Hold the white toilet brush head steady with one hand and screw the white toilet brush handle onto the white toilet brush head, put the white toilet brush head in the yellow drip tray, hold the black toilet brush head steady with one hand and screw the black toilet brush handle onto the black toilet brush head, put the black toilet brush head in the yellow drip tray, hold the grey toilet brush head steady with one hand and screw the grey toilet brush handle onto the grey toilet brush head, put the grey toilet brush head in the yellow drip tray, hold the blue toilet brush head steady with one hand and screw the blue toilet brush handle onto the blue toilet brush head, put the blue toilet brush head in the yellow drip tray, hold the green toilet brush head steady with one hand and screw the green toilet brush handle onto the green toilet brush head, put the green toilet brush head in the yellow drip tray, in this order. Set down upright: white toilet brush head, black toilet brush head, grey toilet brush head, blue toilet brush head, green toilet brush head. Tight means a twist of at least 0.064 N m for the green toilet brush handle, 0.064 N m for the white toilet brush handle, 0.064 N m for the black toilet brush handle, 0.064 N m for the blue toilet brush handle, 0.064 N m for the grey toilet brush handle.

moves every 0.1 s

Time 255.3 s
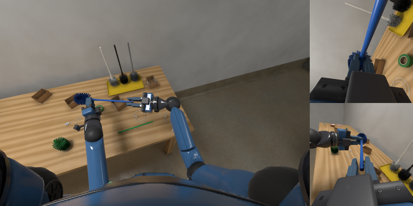C555 R461632348402514517508453588020e544651267 L405641358461508592513599497015e448651228 E500555

R500499500557492491500
R500499500556492490500
R500499500556492490500
R500500500557492490500
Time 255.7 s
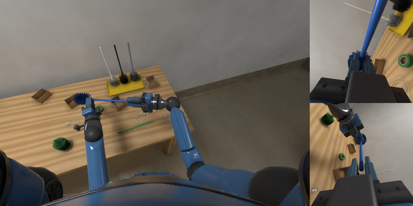C555 R461632348402514517489403520020e544651267 L405641358461508592513599497015e448651228 E500555

R500500500553493491500
R500500499532495494500
R500500499510498498500
hold
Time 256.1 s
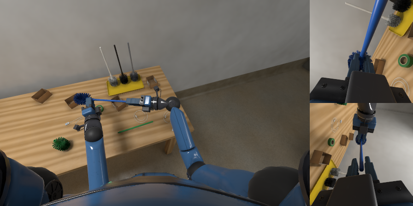C555 R461632348402515517481407470020e544651267 L405641358461508592513599497015e448651228 E500555

hold
R500500500500500500480
hold
hold
hold
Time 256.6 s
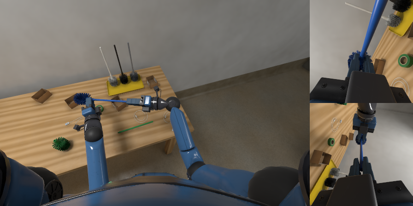C555 R461633348402514517481407470012e544651267 L405641358461508592513599497015e448651228 E500555

hold
hold
R500499500487502503500
R500499500464506507500
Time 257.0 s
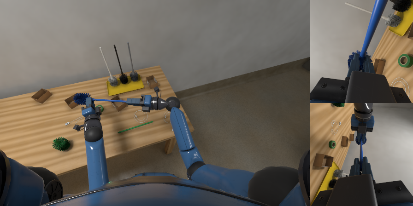C555 R461632348402514517483402486009e544651267 L405641358461508592513599497015e448651228 E500555

R500499500449508509500
R500499500444508510500
R500500500443508510500
R500500500444508510500
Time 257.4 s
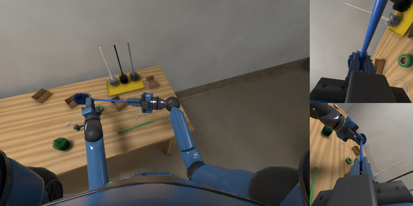C555 R461632348402514517500425566009e544651267 L405641358461508592513599497015e448651228 E500555

R500500500444508510500
R500500500443508510500
R500499499443508510500
R500499499444508510500
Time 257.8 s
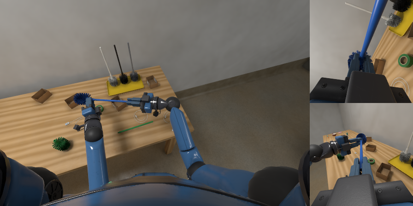C555 R461632348403514517518504598009e544651267 L405641358461508592513599497015e448651228 E500555

R500500499444508510500
R500500500443508510500
R500500500443508510500
R500500500444508510500
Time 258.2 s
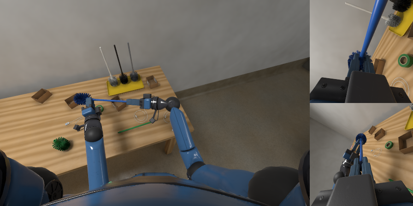C555 R461632348403514517522580556009e544651267 L405641358461508592513599497015e448651228 E500555

R500500499444508510500
R500499499443508510500
R500499499443507510500
R500500500444507511500
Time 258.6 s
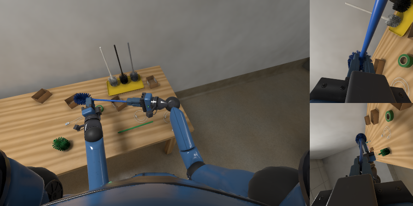C555 R461632348403515517510596472009e544651267 L405641358461508592513599497015e448651228 E500555

R500500500444508511500
R500499500443508510500
R500499500444508510500
R500499499444508510500
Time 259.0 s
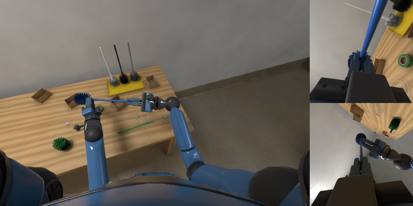C555 R461633348403515517490540409009e544651267 L405641358461508592513599497015e448651228 E500555

R500499499443508510500
R500500499444508510500
R500500500444508511500
R500500500443508511500
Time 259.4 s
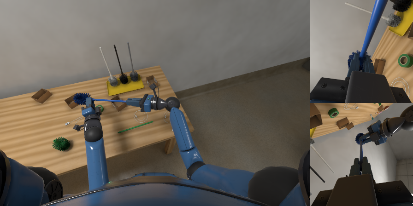C555 R461633348403514517478454414009e544651267 L405641358461508592513599497015e448651228 E500555

R500499500456506508500
R500499500480503504500
hold
hold
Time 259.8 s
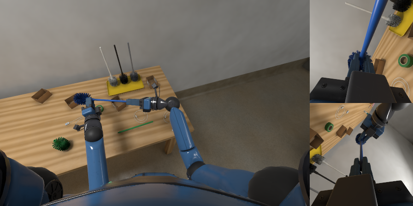C555 R461633348403514517478430432009e544651267 L405641358461508592513599497015e448651228 E500555

R500499499500500500515
R500499499500500500511
hold
hold
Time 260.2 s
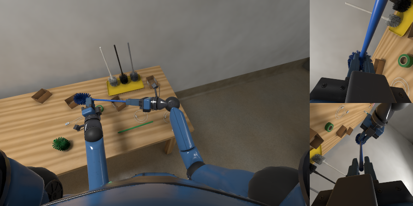C555 R461632348403515517478430432023e544651267 L405641358461508592513599497015e448651228 E500555

hold
hold
R501500500504499500500
R501500500524496496500
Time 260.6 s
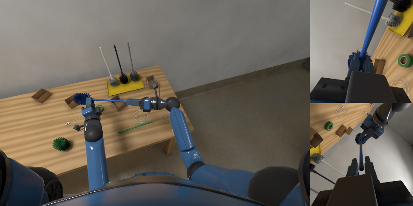C555 R461633348402514517478436426020e544651267 L405641358461508592513599497015e448651228 E500555

R500500500546493492500
R500499500555492490500
R500499500556492490500
R500499500556492491500
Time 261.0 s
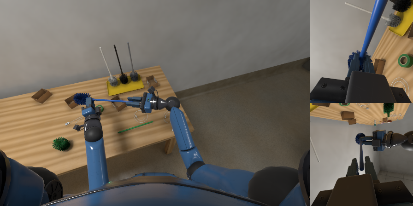C555 R461632348403515517483504401020e544651267 L405641358461508592513599497015e448651228 E500555

R500500500556492491500
R500500499556492490500
R500500499557492490500
R500500500557492490500
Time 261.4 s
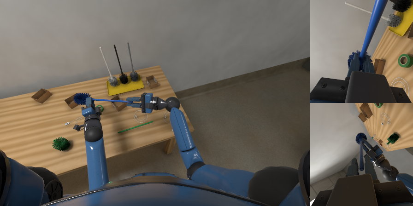C555 R461632348402514517503586449020e544651267 L405641358461508592513599497015e448651228 E500555

R500500500556492490500
R500499500556492490500
R500500500556491490500
R500500500556492490500
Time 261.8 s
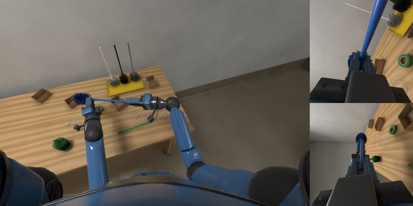C555 R461633348402514517519592533020e544651267 L405641358461508592513599497015e448651228 E500555

R500499500557492490500
R500499499557492490500
R500500500556492490500
R500500500556492490500
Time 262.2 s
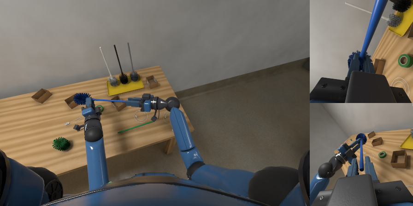C555 R461632348402514517521530593020e544651267 L405641358461508592513599497015e448651228 E500555

R500500500556492490500
R500500500556492490500
R500500499556492490500
R500499499557492490500
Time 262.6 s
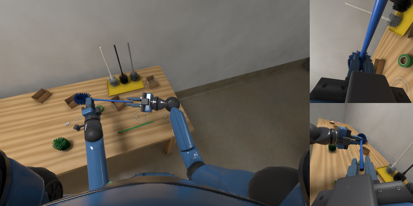C555 R461632348402514517507445583020e544651267 L405641358461508592513599497015e448651228 E500555

R500499500557492490500
R500500500556492490500
R500500500556492490500
R500500500556492490500
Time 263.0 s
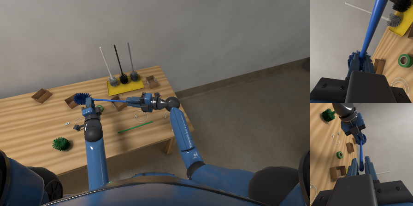C555 R461632348403514517488401511020e544651267 L405641358461508592513599497015e448651228 E500555

R500500500552492491500
R501500500532495494500
R501499500511499498500
R500499499502500500500
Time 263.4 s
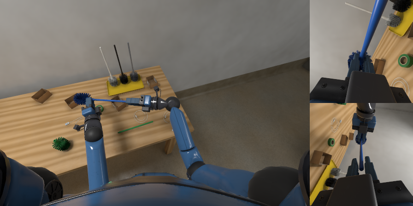C555 R461632348403514517481406471020e544651267 L405641358461508592513599497015e448651228 E500555

hold
R500500500500500500480
hold
hold
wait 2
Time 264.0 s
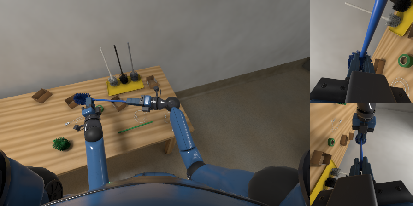C555 R461632348403514517481406471009e544651267 L405641358461508592513599497015e448651228 E500555

hold
R500500499496500501500
R500500500475503505500
R500500500454507508500
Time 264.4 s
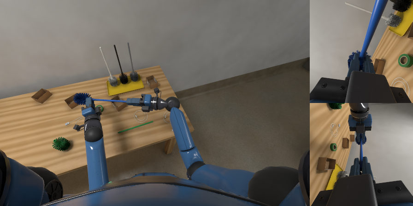C555 R461633348402514517485401498009e544651267 L405641358461508592513599497015e448651228 E500555

R500499499446508509500
R500499499444508510500
R500500500444508510500
R500500500444508510500
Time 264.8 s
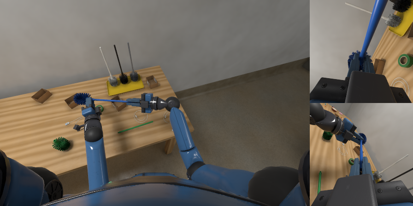C555 R461633348403515517503433575009e544651267 L405641358461508592513599497015e448651228 E500555

R500499500443508510500
R500499500444508510500
R500499500444508510500
R500500499444508511500
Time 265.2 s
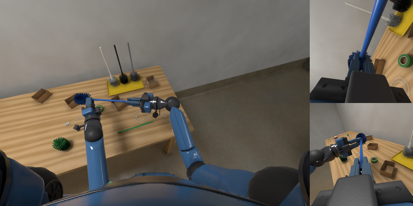C555 R461632348403515517519516597009e544651267 L405641358461508592513599497015e448651228 E500555

R500500499444508511500
R500499500443508510500
R500499500443508510500
R500500500444508510500
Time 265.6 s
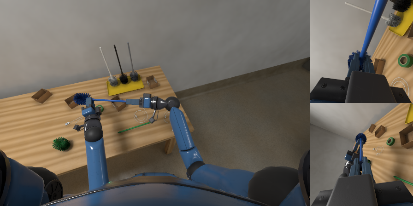C555 R461633348403515517521586546009e544651267 L405641358461508592513599497015e448651228 E500555

R500500500444508510500
R500499499444508510500
R500499499444508510500
R500500499444508510500
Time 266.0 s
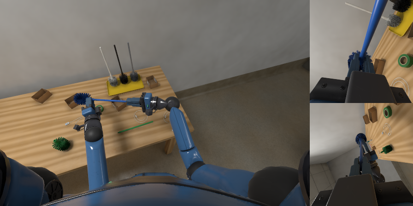C555 R461632348403515517507592461009e544651267 L405641358461508592513599497015e448651228 E500555

R500500500444508511500
R500500500444508510500
R500499500444508510500
R500499500443508510500
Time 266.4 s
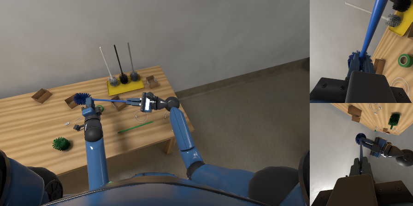C555 R461633348403515517490540409009e544651267 L405641358461508592513599497015e448651228 E500555

R500499499443508510500
R500500499444508510500
R500500499443508510500
R500500499447507509500
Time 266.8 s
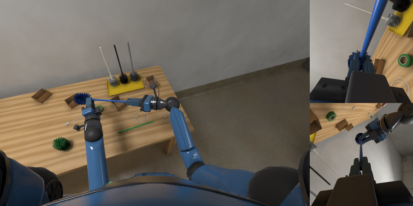C555 R461632348403514517478445419010e544651267 L405641358461508592513599497015e448651228 E500555

R500500500467504505500
R500500500489501502500
hold
hold
R500499499500500500523
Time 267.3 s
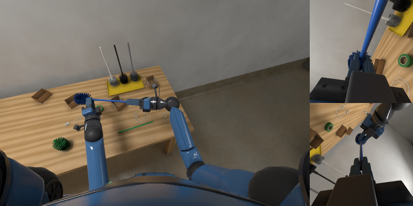C555 R461633348402514517478431431009e544651267 L405641358461508592513599497015e448651228 E500555

hold
hold
hold
hold
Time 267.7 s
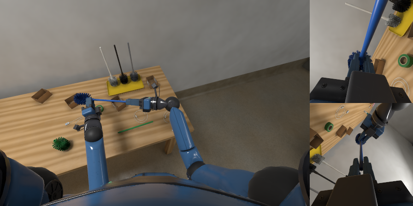C555 R461632348403514517478431431020e544651267 L405641358461508592513599497015e448651228 E500555

R500500500
hold
hold
R505499499502500500504
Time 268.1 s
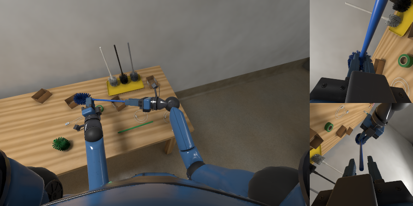C555 R461632348402514517478431431032e544651267 L405641358461508592513599497015e448651228 E500555

R511498498506499499500
R520498497512498498500
R526499497517497496500 L500500501500500499500
R526503498524496494500 L500503505500500497500
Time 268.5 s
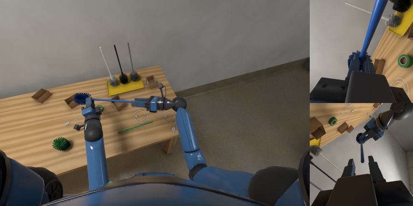C555 R470632347403515517478449417036e546651265 L405641359461508592515599497015e448651228 E500555

R522509500530494492500 L501507511501500493500
R514517504535491489500 L501512519501500488500
R506523508538489487500 L501516527500500484500
R503525509540488487500 L503520535500500480500
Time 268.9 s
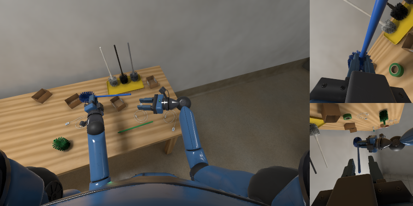C555 R476640349404523514487504401036e547651266 L406647369464515592535594499015e446653236 E500555

R503526509540486487500 L505522540501499477500
R504526507540485487500 L507520541501499475500
R504526506540483488500 L509519541500498475500
R505525505540482489500 L511517542499498474500
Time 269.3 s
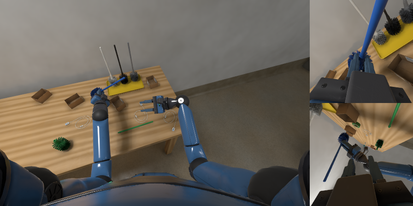C555 R477652352406534508516561422036e547650270 L409656387469527591567574501015e442653253 E500555

R505524504539481490500 L513514543498497474500
R505524504538479491500 L515511543498496473500
R506524503538478492500 L517509542498496473500
R507523502537477493500 L519507542497495473500
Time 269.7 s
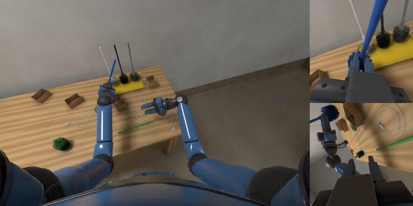C555 R480663354410543501542588478036e546649274 L416661407478541589591540504015e440649273 E500555

R507521501537476493500 L521504540496494473500
R508521500536475494500 L520504536496494476500
R508521499535474496500 L518505531496495480500
R508520499535473497500 L514509525497496485500
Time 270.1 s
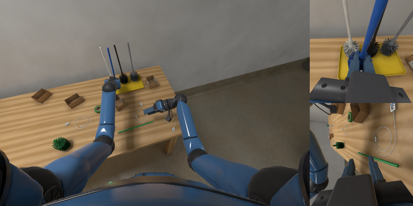C555 R483672354414551494545581536036e546647279 L423664421485551585599510511015e439641292 E500555

R508519498534472498500 L509513519498497489500
R508518497533471499500 L504517512499498494500
R509518496533470501500 L500519508
R509517496532469502500 L499517505
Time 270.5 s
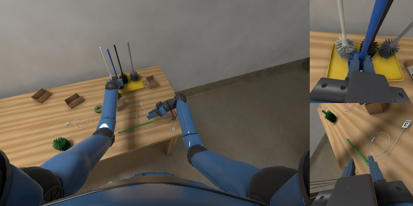C555 R487680353419557484517548586036e546646283 L426671428488554583599500514015e439637299 E500555

R509515496530470503500 L499514503
R509514496527472504500 L499509501
R508511496523476504500 L499505500
R506507496515483503500 L500503500
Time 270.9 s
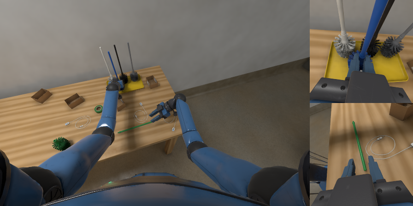C555 R491687351425561475472506596036e546644287 L425676429488554583599500514015e439636301 E500555

R503504498509490502500 L500501499
L500500499
R500500499501499500500
hold
R500499500
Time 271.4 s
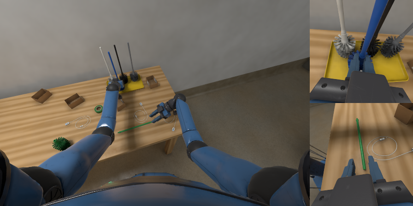C555 R491688351426561473466500594036e546644287 L425676429488554583599500514015e439636301 E500555

hold
hold
L500500500500500500526
hold
hold
R500500500
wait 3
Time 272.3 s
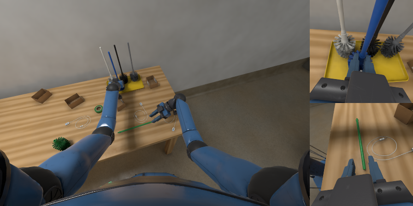C555 R491688351426561473467501594036e546644288 L425676429488554583599500514016e439636301 E500555

hold
hold
hold
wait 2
L501498495500500500505
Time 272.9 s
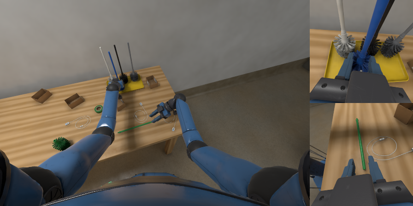C555 R491688351426561473467501594036e546644288 L425676429488554583599500514041e439636301 E500555

L502495490
L502492482
L502490473499499500500
R500500499501500500500 L498494465497496499500
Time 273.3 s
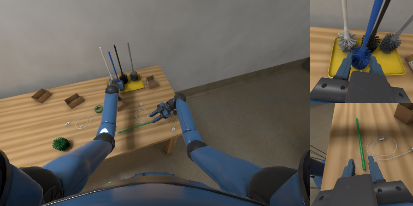C555 R491688351426561473467501594036e546644287 L426673421487555582599500515046e440641292 E500555

L492499459495493499500
R500500500 L483505453493488499500
L476510450492483498500
L472511447491480498500
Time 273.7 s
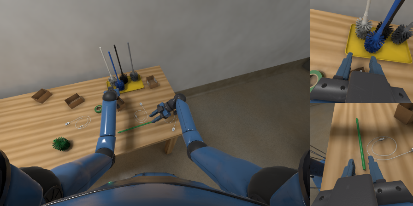C555 R491688351426562474467500594036e546644287 L421674403478562575596500528046e441648278 E500555

L471509445492478499500
L471505444493477500500
L471502443494476500500
L471499443496475500500
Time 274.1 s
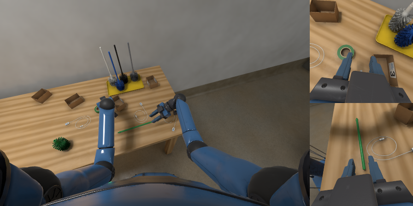C555 R491688351426562474467500594036e546644287 L407678376455571554579504561046e441651266 E500555

L470498444497474501500
L467499447498473502500
L463500449499471503500
L460501450500469504500
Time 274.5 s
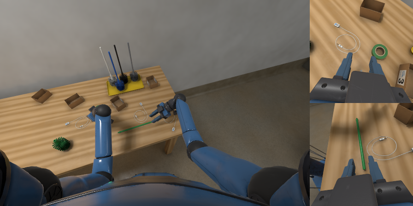C555 R491688351426562474467500594036e546644287 L395677355438571534553506584046e442653257 E500555

L459500450501467506500
L461498448502467508500
L465496446503467509500
L471494449503470510500
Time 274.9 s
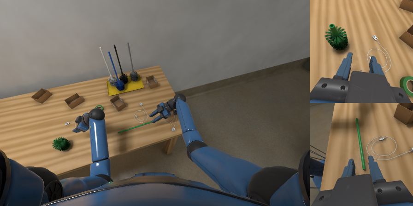C555 R491688351426562474467500594036e546644287 L376676329422563497500505600046e441653254 E500555

L477493455503474509500
L485495467502481507500
L492497480501488505500
L497498491500494503500
